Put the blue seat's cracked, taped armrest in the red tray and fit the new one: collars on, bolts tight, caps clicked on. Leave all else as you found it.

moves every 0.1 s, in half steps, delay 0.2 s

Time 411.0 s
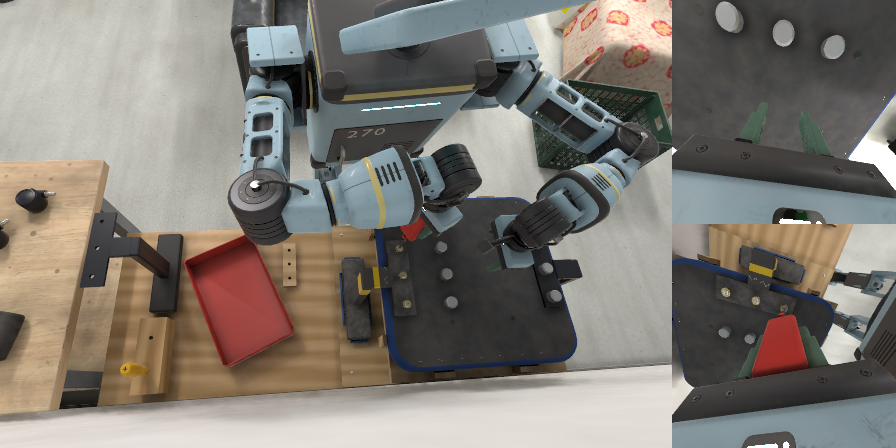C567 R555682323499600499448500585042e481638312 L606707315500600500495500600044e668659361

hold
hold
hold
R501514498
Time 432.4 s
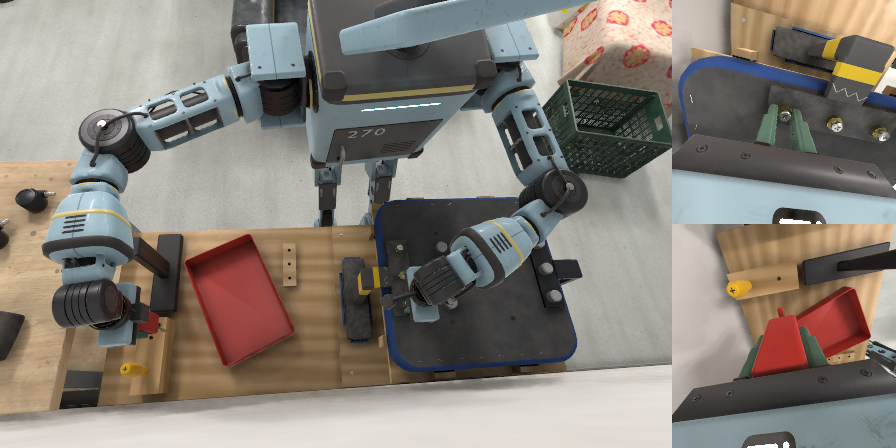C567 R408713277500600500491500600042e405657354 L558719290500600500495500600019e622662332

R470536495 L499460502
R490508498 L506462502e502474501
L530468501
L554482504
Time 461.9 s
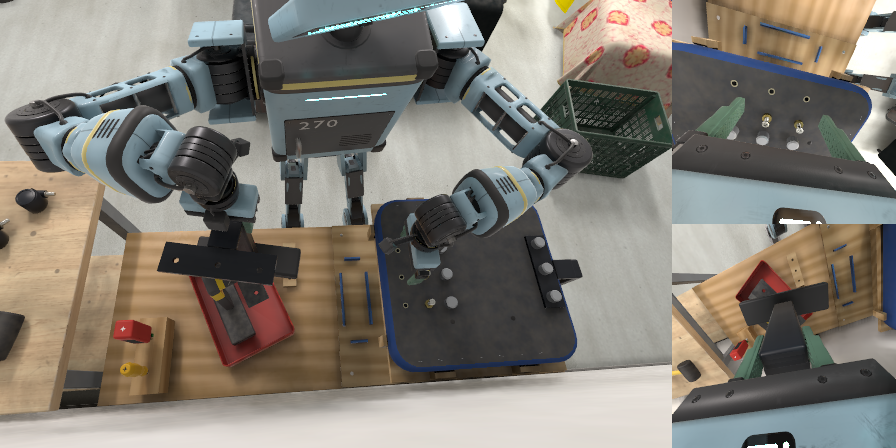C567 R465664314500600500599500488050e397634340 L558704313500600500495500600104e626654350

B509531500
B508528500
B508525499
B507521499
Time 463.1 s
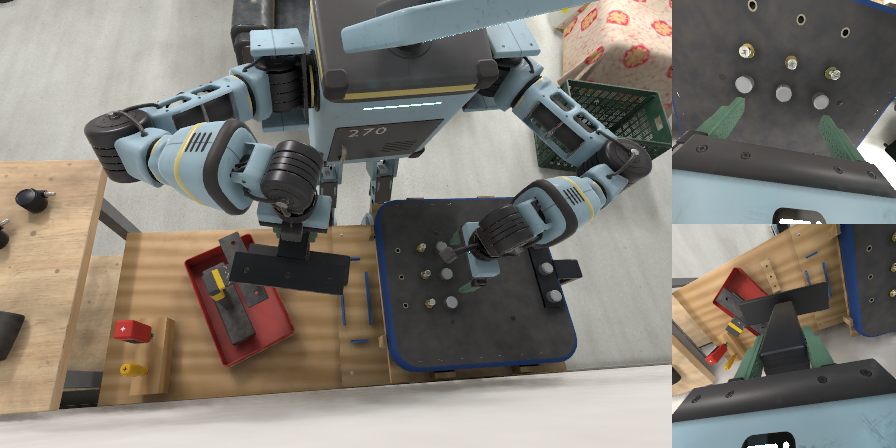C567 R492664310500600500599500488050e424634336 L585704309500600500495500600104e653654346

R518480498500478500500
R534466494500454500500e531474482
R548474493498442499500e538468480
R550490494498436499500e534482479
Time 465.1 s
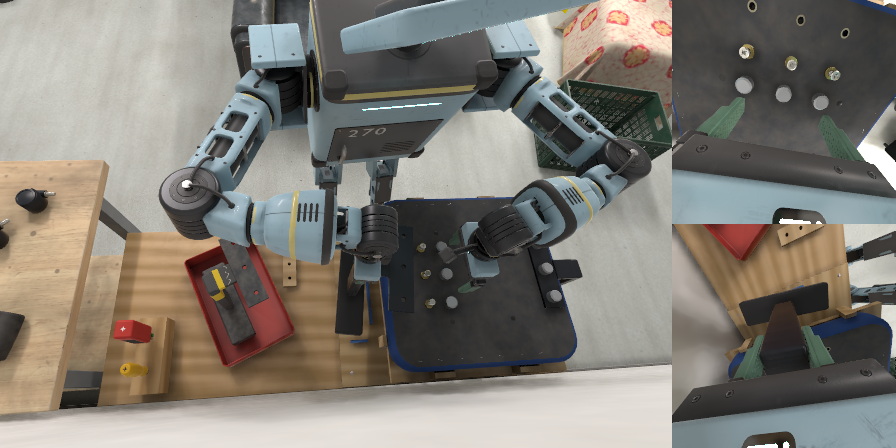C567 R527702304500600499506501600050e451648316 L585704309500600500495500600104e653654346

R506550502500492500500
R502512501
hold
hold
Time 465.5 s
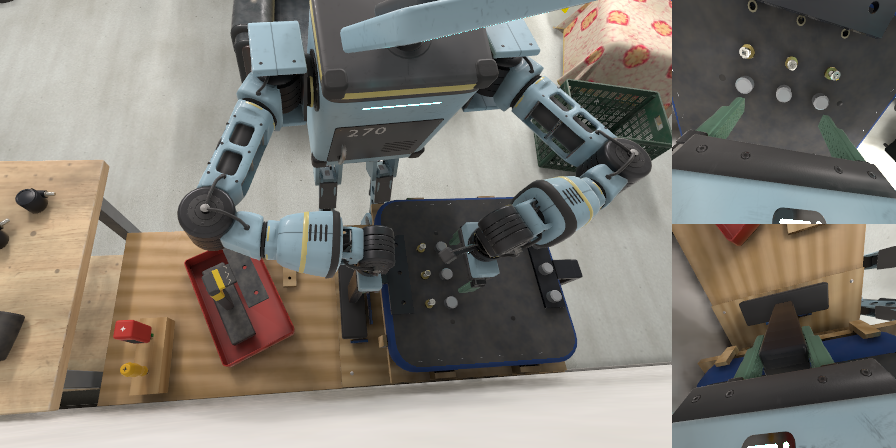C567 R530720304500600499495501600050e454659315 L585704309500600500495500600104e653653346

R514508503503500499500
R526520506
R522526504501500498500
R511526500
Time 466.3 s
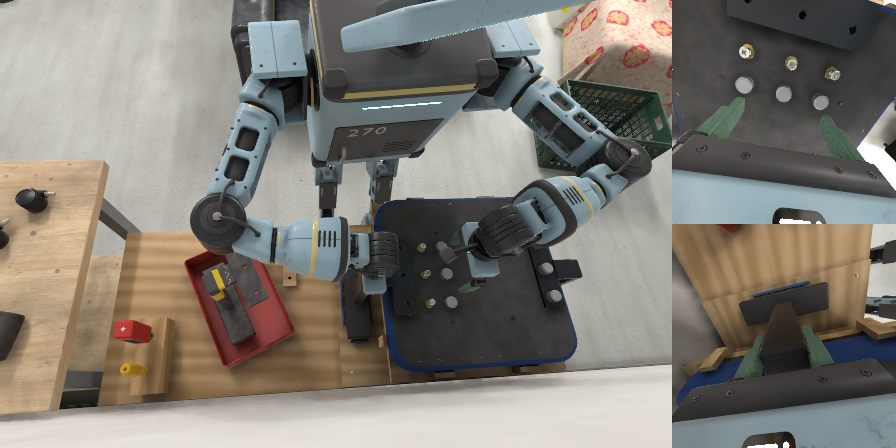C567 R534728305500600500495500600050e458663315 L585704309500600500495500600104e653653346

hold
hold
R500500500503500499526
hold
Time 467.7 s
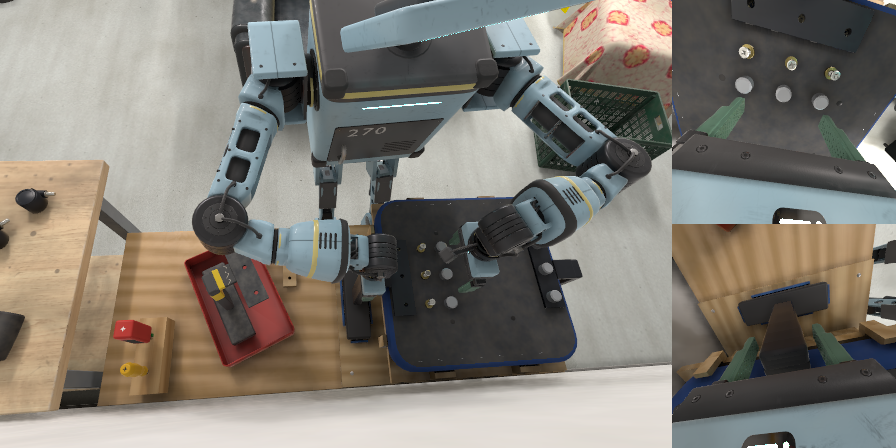C567 R534730305500600500495500600075e458664314 L585704309500600500495500600104e653653346

R458434492
R429460485e436474522
R407488481e419486533
R397502479
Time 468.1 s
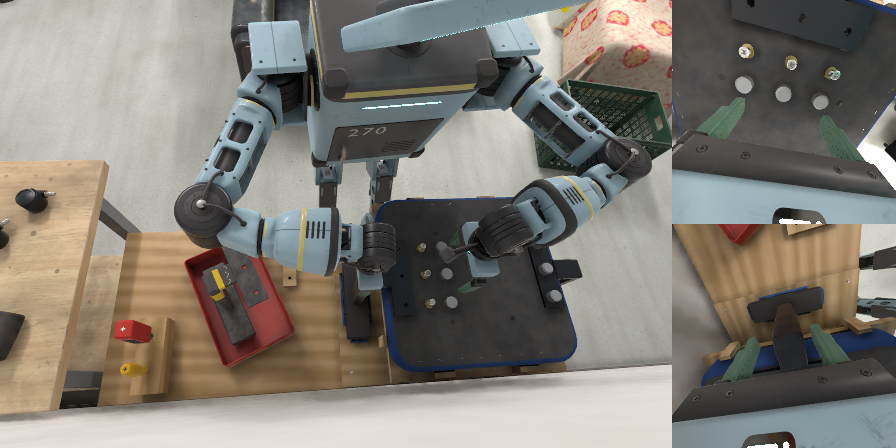C567 R528713304501600500495500600072e453657316 L585704309500600500495500600104e653653346

R395502477
R397502479
R397502479
R397502479
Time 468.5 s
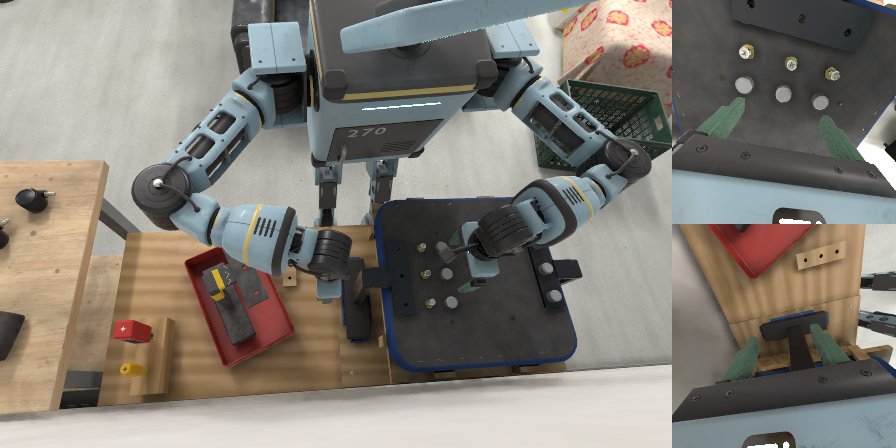C567 R505714299501600500495500600072e435655324 L585704309500600500495500600104e653654346

R397502479e442496555
R397502477e449494553
R399502478e454498551
R397504479e459502551
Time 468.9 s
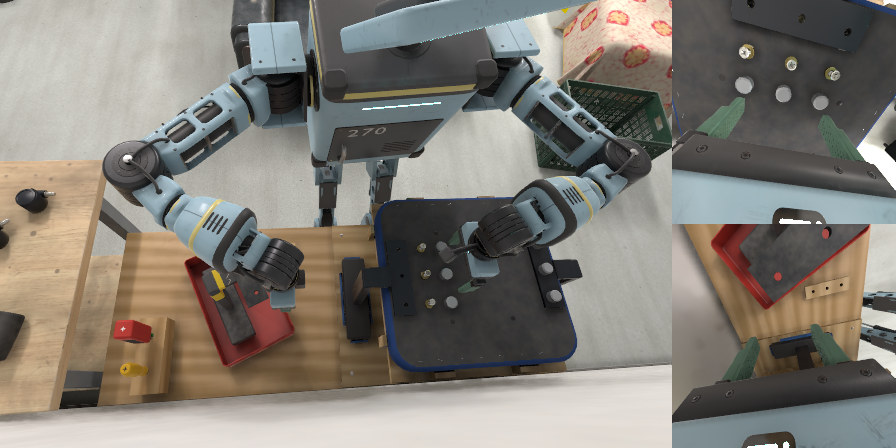C567 R483714294501600500495500600072e420656336 L585704309500600500495500600104e653654346

R397502479e464500548
R397500477
R397504477 L500502500500500500460
R397502477 L500500500500500500460
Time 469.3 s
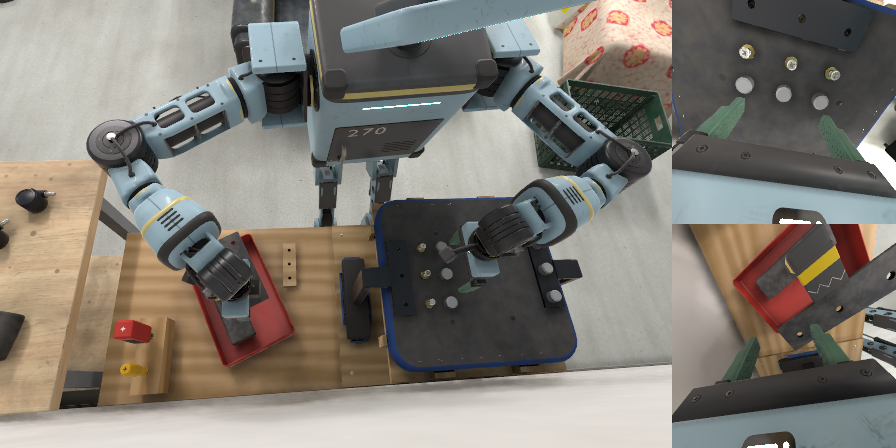C567 R460714290501600500495500600072e411656347 L585703309500600500495500600104e653653346

R397504479 L500500500500500500460
R398506480 L500500500500500500460
R399508478497500501500 L500500500500500500467
R399510478
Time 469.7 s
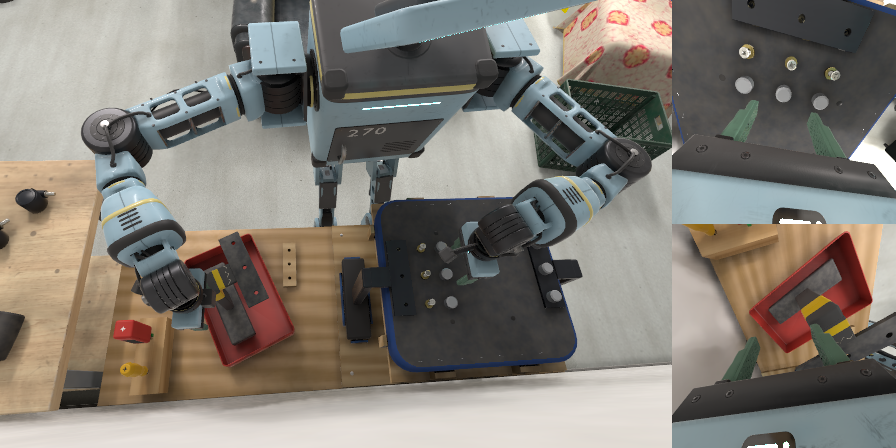C567 R438715285501600501495499600072e407656354 L585704309500600500495500600063e653654346

R397512479 L496502505
R397514477e503498493 L471514531
R399516478e507498488 L444526560
R397516477e512502479 L431532574
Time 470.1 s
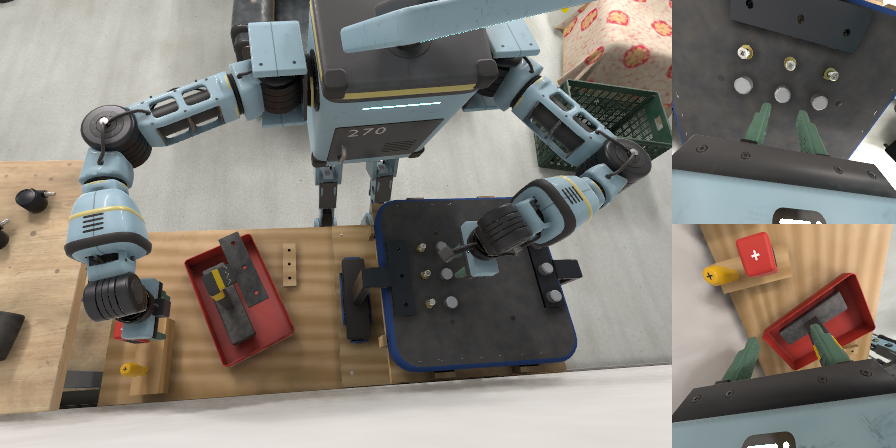C567 R415718280501600500495500600072e405657357 L584704310500600500495500600037e653654346

R405514480 L434530571
R442510488 L459520544
R481504493 L488506515
hold
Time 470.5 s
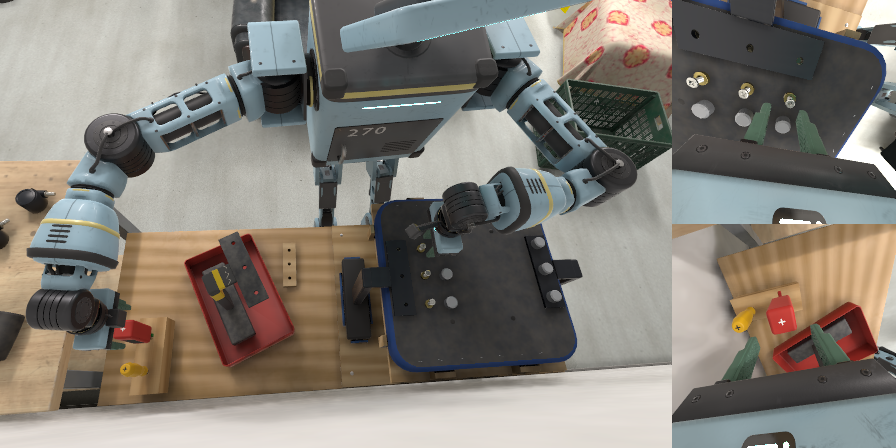C567 R394721276501600500495500600072e408658352 L570711325500600500495500600037e647657342

L502500501
R502500501
hold
L498500499
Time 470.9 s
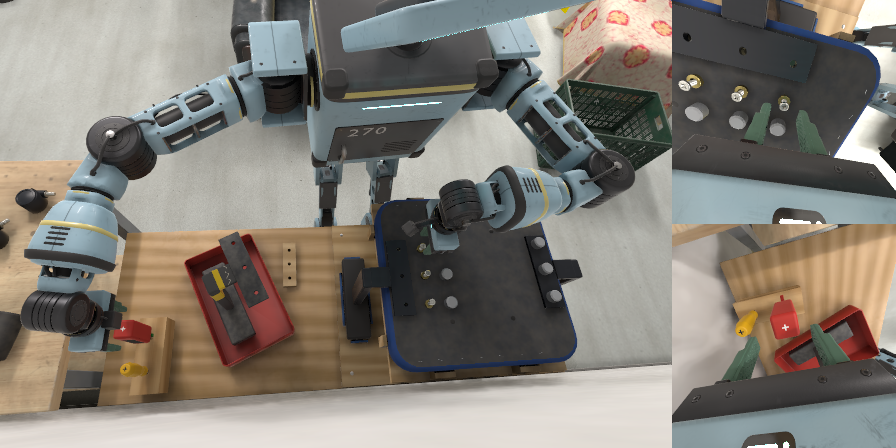C567 R394721276500600500495500600072e409658351 L570711326500600500495500600037e646657341

L496500499
hold
hold
hold
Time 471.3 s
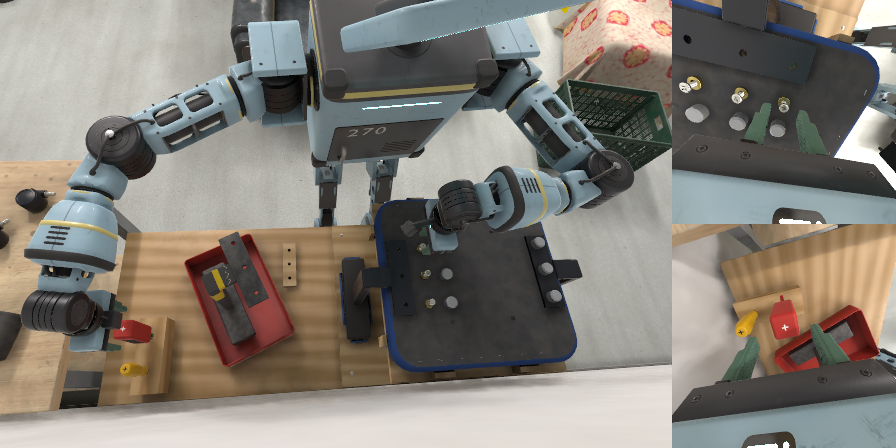C567 R394721276500600500495500600072e408658351 L569711326500600500495500600037e645657341

L504520500500498500500
L506540500
L504550501
L500546500
L500528500
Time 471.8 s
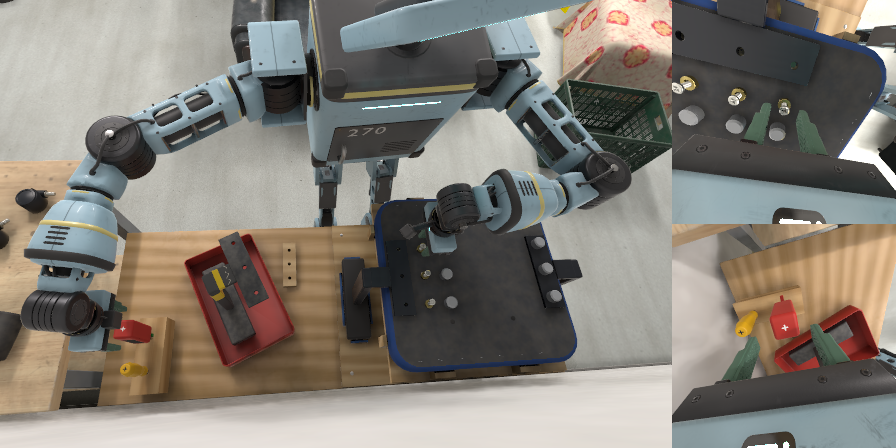C567 R394721276500600500495500600072e408658351 L570715326500600500494500600037e646660341

hold
L500500500
L500500500500500500463
hold
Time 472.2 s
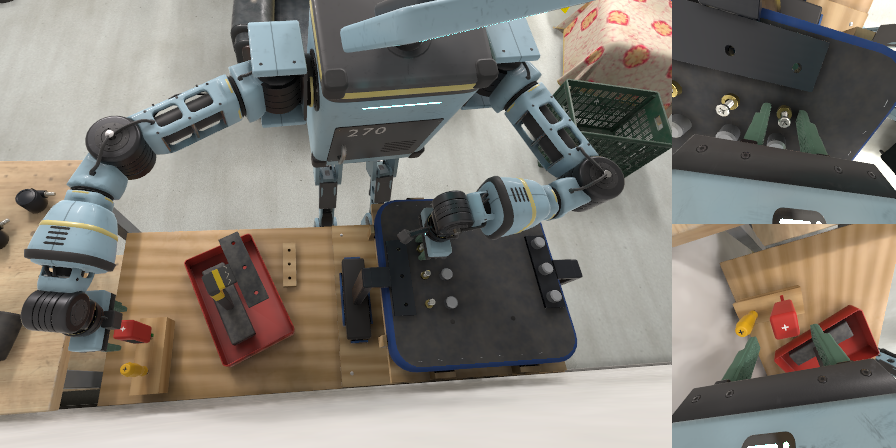C567 R394721276500600500495500600072e408658351 L570721326500600500494500600037e646663342

hold
hold
L500496500
L500482500
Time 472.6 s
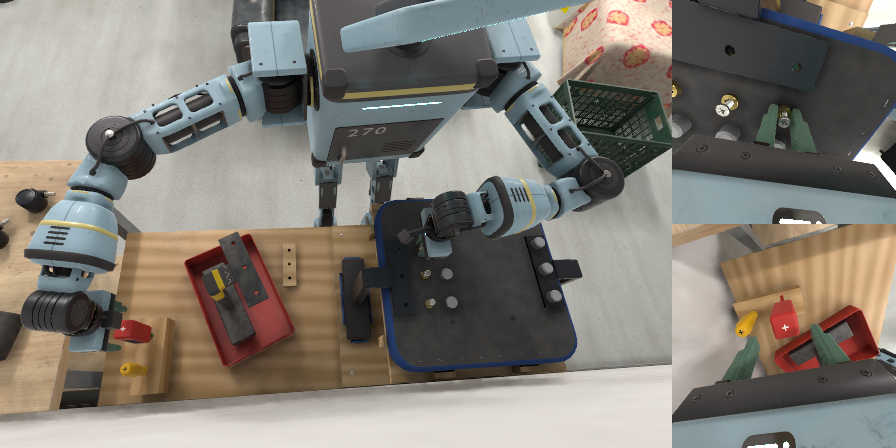C567 R394721276500600500495500600072e408658351 L570721326500600500494500600019e646663342

L500464500
L500456500
L496456500
L470464499
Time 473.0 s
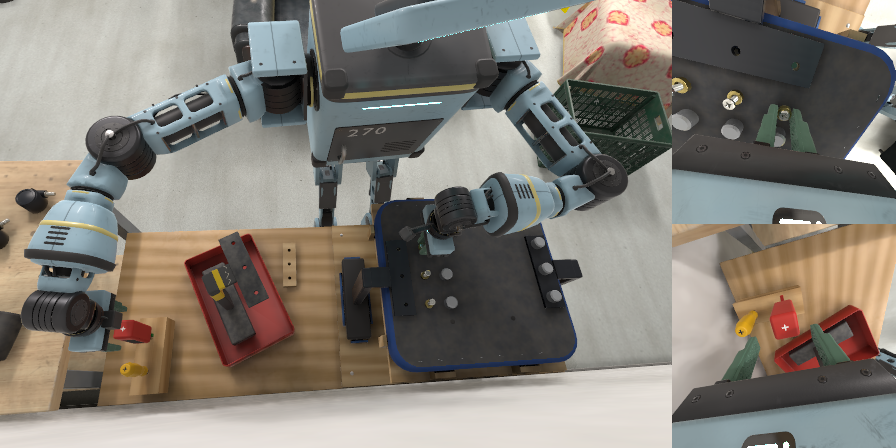C567 R394721276500600500495500600072e408658351 L570716326500600500494500600019e646661342

L446474496e450480474
L433492495e439488470
L435506496e441500475
L460510499
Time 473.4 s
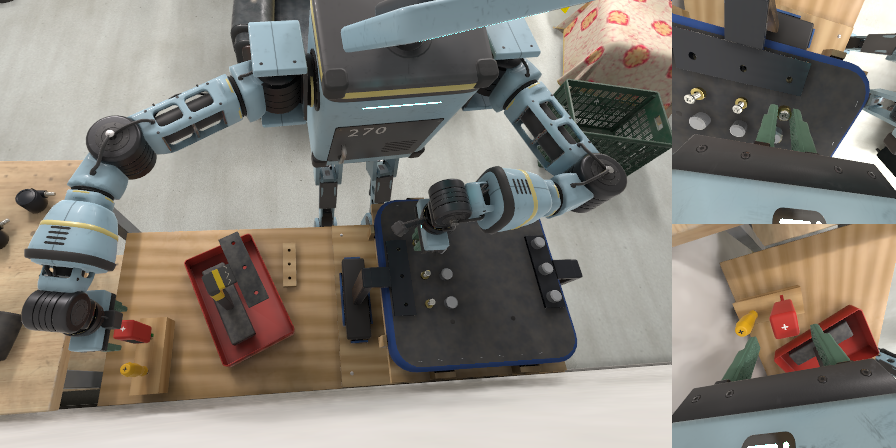C567 R394721276500600500495500600072e408658351 L562709325500600500494500600019e640657339

hold
hold
hold
hold
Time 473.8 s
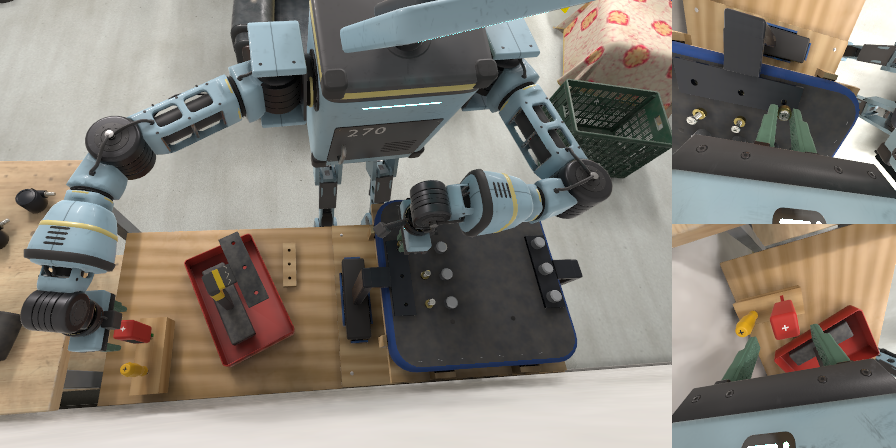C567 R394721276500600500495500600072e408658351 L555711325500600500494500600019e632657335

hold
L501512498
L501526498
L500530500
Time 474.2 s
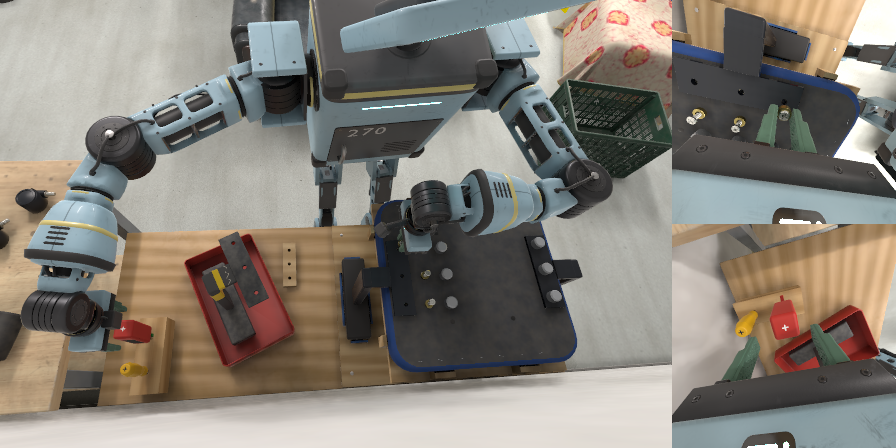C567 R394721276500600500495500600072e408658351 L555711325500600500494500600019e632657335

L500526500
L500524500
L500524500500500500518
L500514500
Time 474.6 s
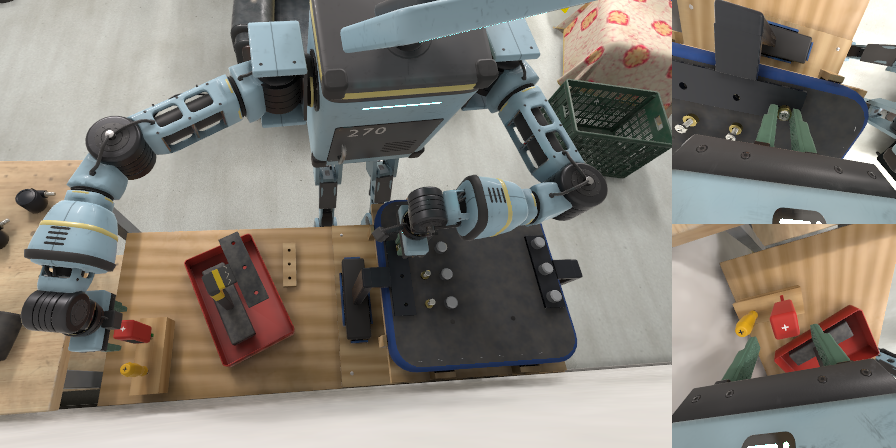C567 R394721276500600500495500600072e408658351 L555717325500600500494500600019e632660335

hold
L500500500
L500496500
L500472500
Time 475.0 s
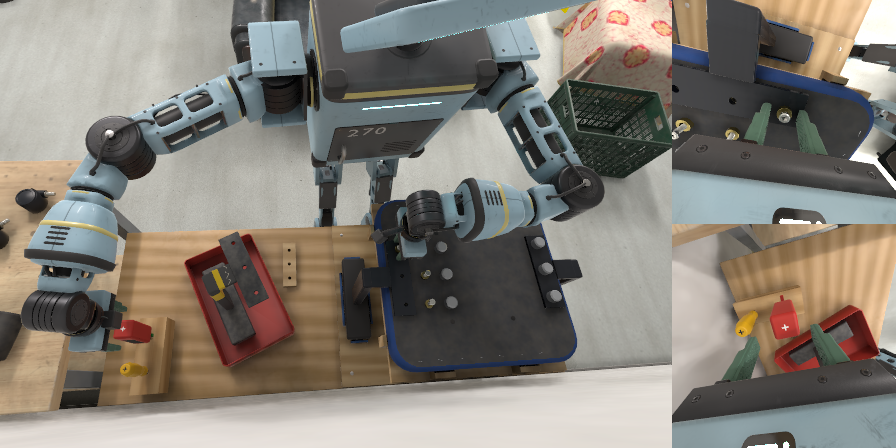C567 R394721276500600500495500600072e408658351 L555719325500600500494500600037e632662335

L501450496
L516452481
L533470464
L550484449
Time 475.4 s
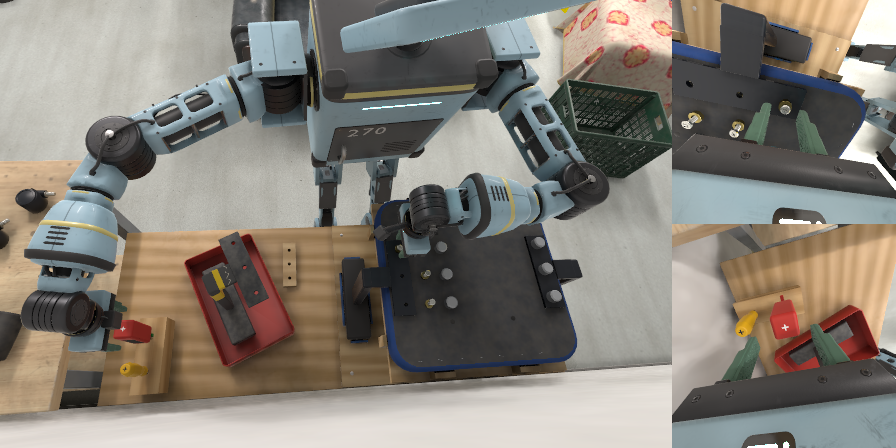C567 R394721276500600500495500600072e408658351 L556712324500600500495500600037e632659335

L556494440e535490514
L552502443
L542508454
L525508475
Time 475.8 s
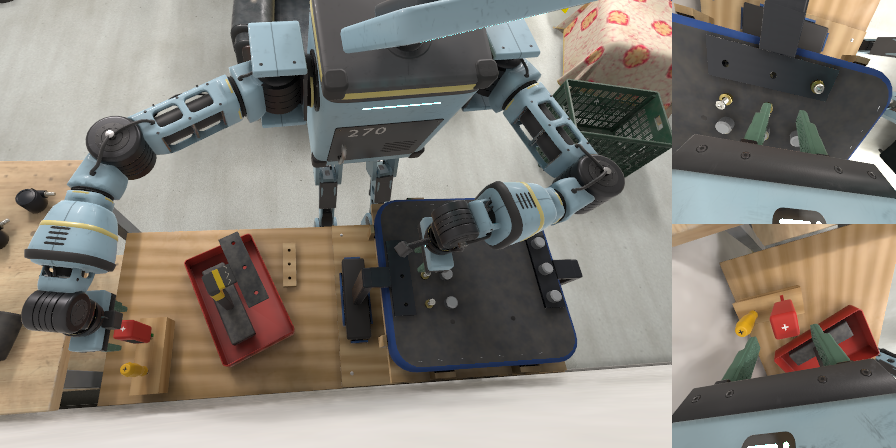C567 R394721276500600500495500600072e408658351 L566710313500600500494500600037e639657338

hold
hold
hold
L500520500
L500542500
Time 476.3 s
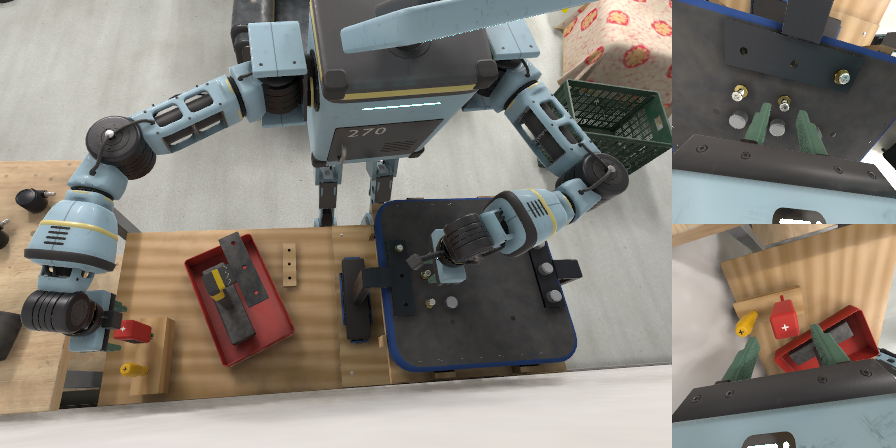C567 R394721276500600500495500600072e408658351 L571711308500600500494500600037e642657339

L499552502
L500544500
L502528501
hold
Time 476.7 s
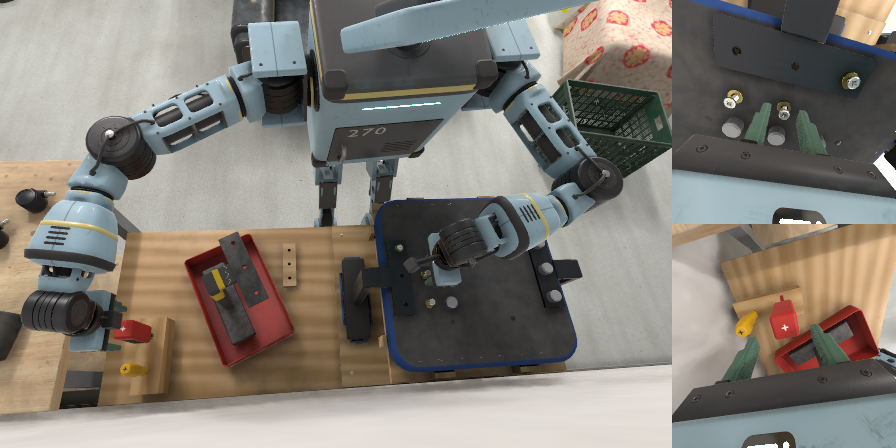C567 R394721276500600500495500600072e408658351 L571718308500600500494500600037e641661339

hold
L500500500500500500463
hold
hold
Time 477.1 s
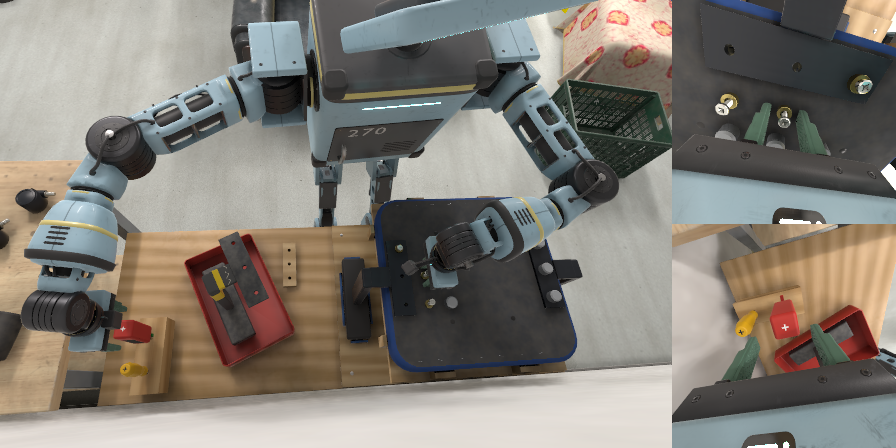C567 R394721276500600500495500600072e408658351 L571721308500600500494500600037e642663339

hold
L498496499
L498482499
L500464500
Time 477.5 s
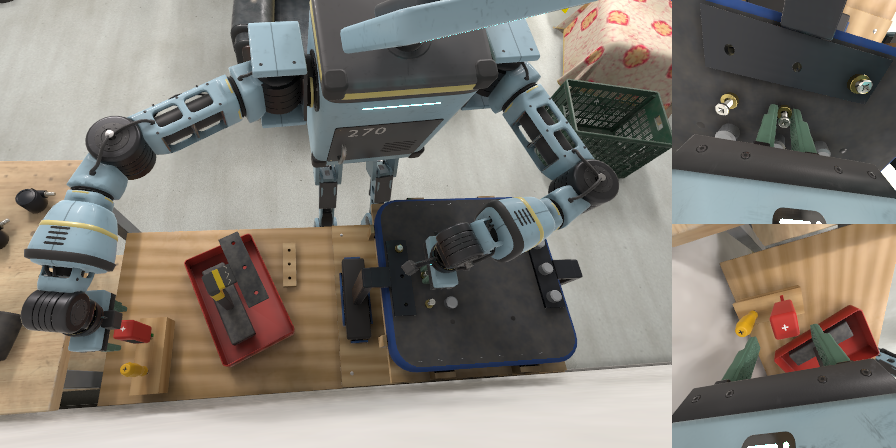C567 R394721276500600500495500600072e408658351 L571721308500600500494500600019e642663339

L500456500
L496456500
L470464499e476474489
L446474496
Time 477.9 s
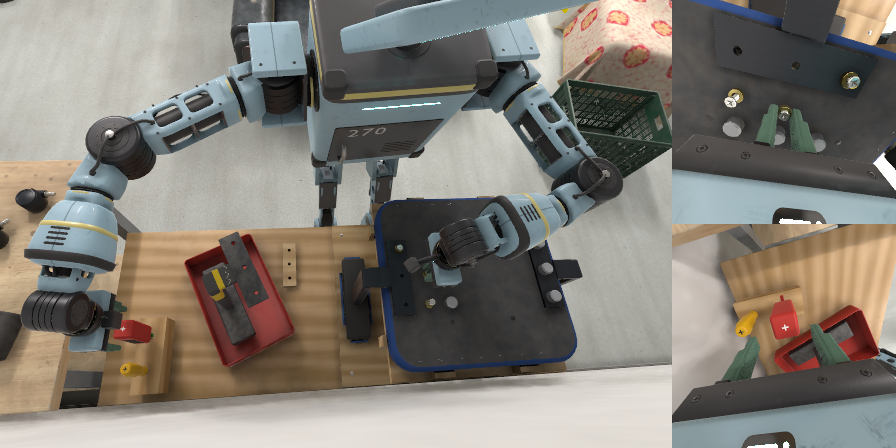C567 R394721276500600500495500600072e408658351 L571715308500600500494500600019e642660339

L433492495
L437506497
L462508498
L487504499
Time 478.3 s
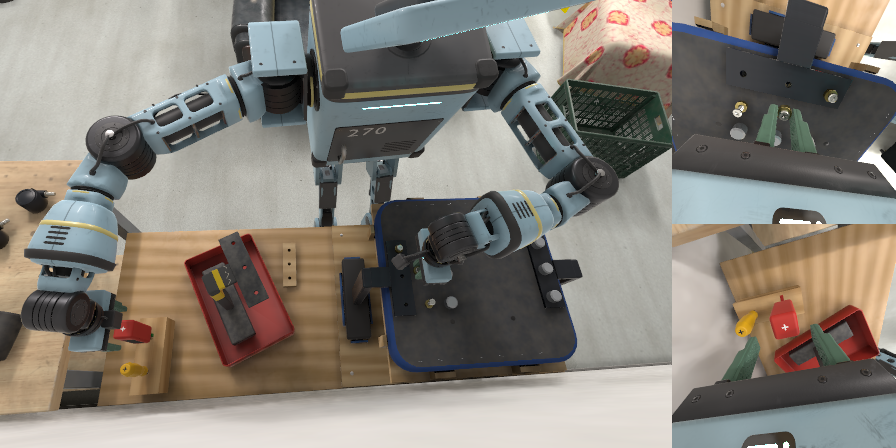C567 R394721276500600500495500600072e408658351 L561710308500600500495500600019e633656335

hold
hold
hold
hold
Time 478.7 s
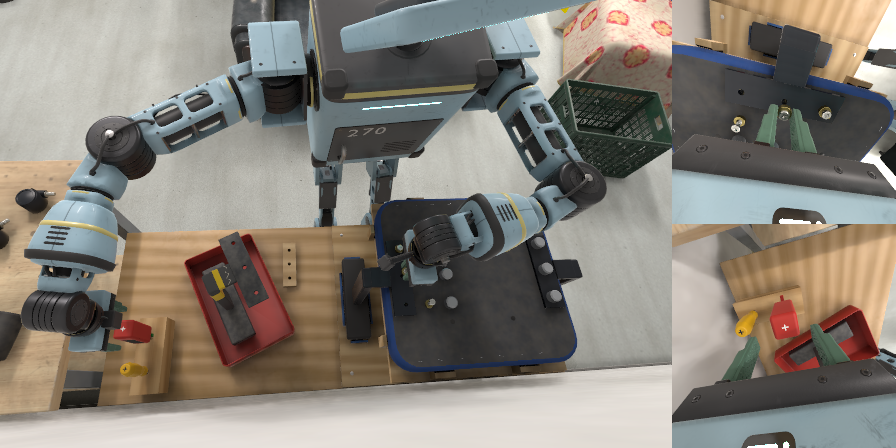C567 R394721276500600500495500600072e408658351 L556711307500600500494500600019e629657334

L500512500
L500524500
L500528500
L500526500
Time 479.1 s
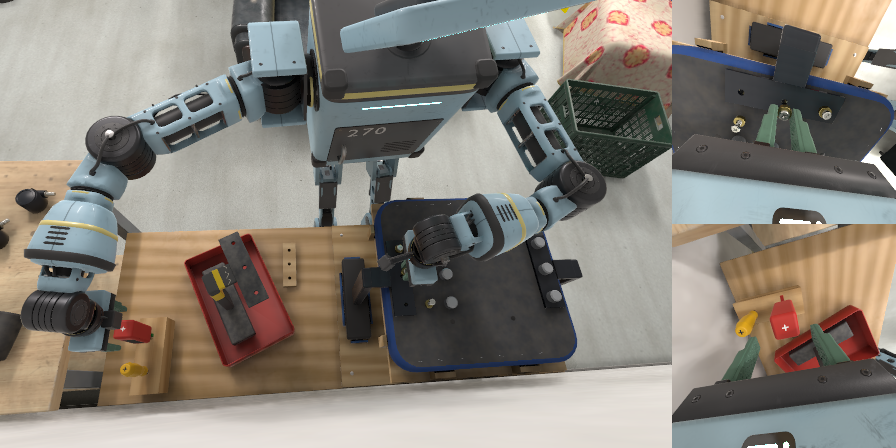C567 R394721276500600500495500600072e408658351 L556712307500600500494500600019e629658334

L500526500
L500524500500500500518
L502514501
hold
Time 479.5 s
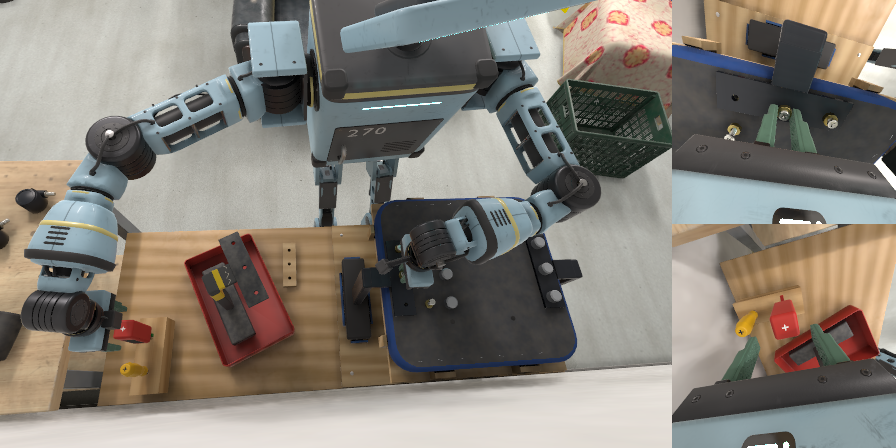C567 R394721276500600500495500600072e408658351 L556718307500600500494500600019e629661334

L500500500
L500496500
L500472500
L501448496
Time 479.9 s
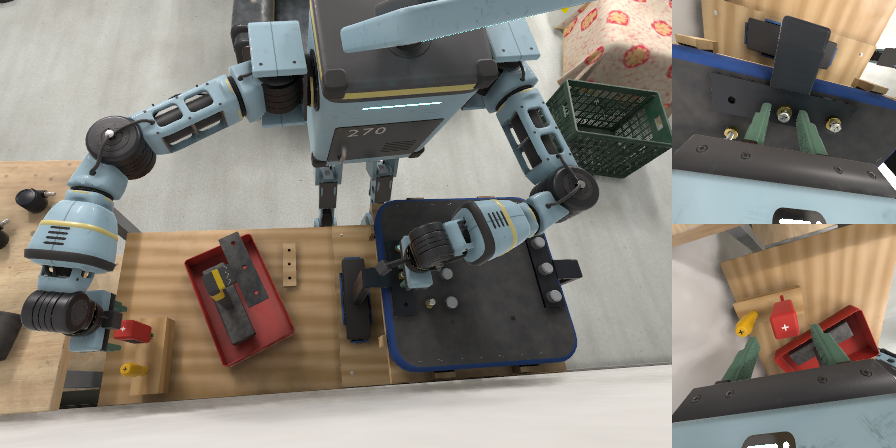C567 R394721276500600500495500600072e408658351 L556719308500600500494500600037e629662334

L516452481e510468502
L534472462
L551484447500500500500
L556492440
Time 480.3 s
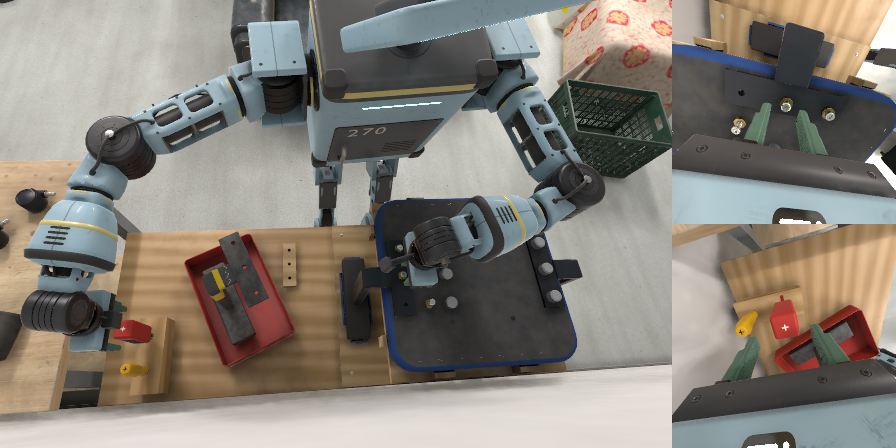C567 R394721276500600500495500600072e408658351 L558711306500600500495500600037e629658334

L552502443
L542510454
L523508475
L508504490
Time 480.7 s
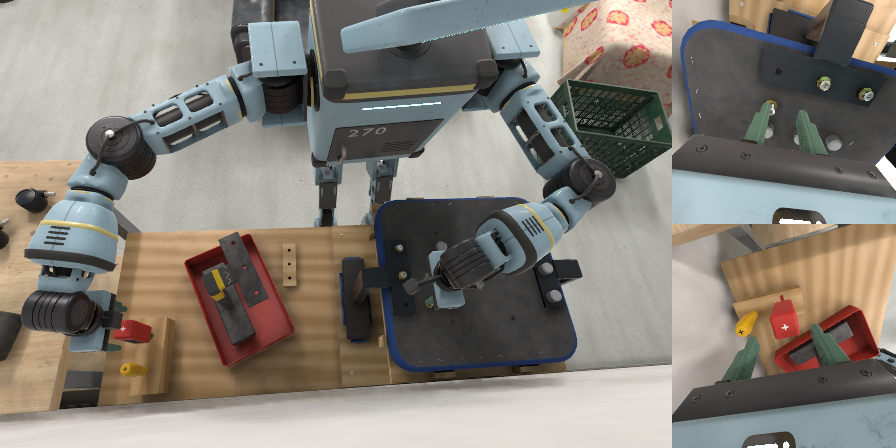C567 R394721276500600500495500600072e408658351 L569710294500600500495500600037e634657336

hold
L499500502
L499502502
L499520502
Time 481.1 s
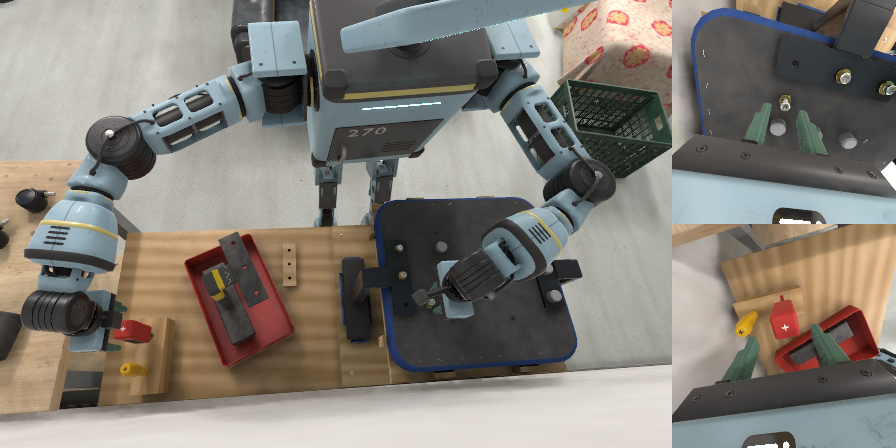C567 R394721276500600500495500600072e408658351 L572711290500600500495500600037e634657336

L499540502
L499550502e502520501
L500546500e499516502
L500528500
